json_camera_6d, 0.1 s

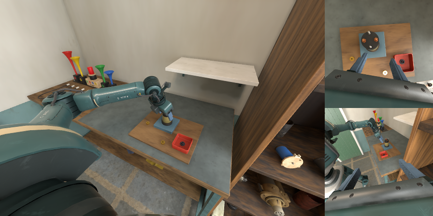R 385 97 173, -67 -1 74, 64 -50 58, 110. L 16 33 618, 26 54 80, 69 48 -54, 64. Base. Head 34 36. Camera 537, 0 -81 -59
{"right": {"position": [0.385, 0.097, 0.173], "rotation": [-0.368, -0.863, -0.345, 0.644, -0.505, 0.575], "gripper": 0.110}, "left": {"position": [0.016, 0.033, 0.618], "rotation": [0.677, -0.692, 0.252, 0.690, 0.477, -0.544], "gripper": 0.064}, "base": [0.000, 0.000, 0.000], "head": [0.586, 0.632]}

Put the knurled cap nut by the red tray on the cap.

{"right": {"position": [0.385, 0.097, 0.173], "rotation": [-0.368, -0.863, -0.345, 0.644, -0.505, 0.575], "gripper": 0.110}, "left": {"position": [0.011, 0.071, 0.608], "rotation": [0.720, -0.589, 0.366, 0.677, 0.480, -0.558], "gripper": 0.064}, "base": [0.000, 0.000, 0.000], "head": [0.586, 0.632]}
